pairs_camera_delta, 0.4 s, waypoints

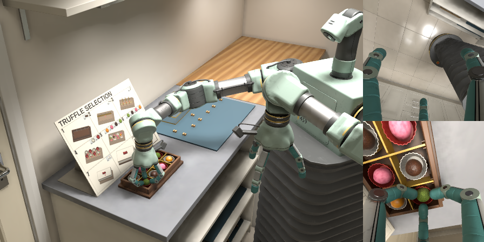R -127 218 1425, 1 87 50, 28 48 -83, 26, tips 0 -21 133, 18 10 133, -18 10 133. L 228 131 1028, 0 87 50, -40 -46 79, 142, tips 0 82 147, 71 -41 147, -71 -41 147. Base. Camera 1786, 0 -87 -50

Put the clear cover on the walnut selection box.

R: position x=+0 y=+1 z=+1 rotation rx=+0.1 ry=+0.0 rz=+0.0 grip=-10 thumb thumb_x=+0 thumb_y=+4 thumb_z=-1 index index_x=-5 index_y=-2 index_z=-2 middle middle_x=+5 middle_y=-2 middle_z=-2 | L: position x=+0 y=+0 z=+0 rotation rx=+0.0 ry=+0.0 rz=-0.1 | base forward=+0 left=+0 turn_left=+0.0
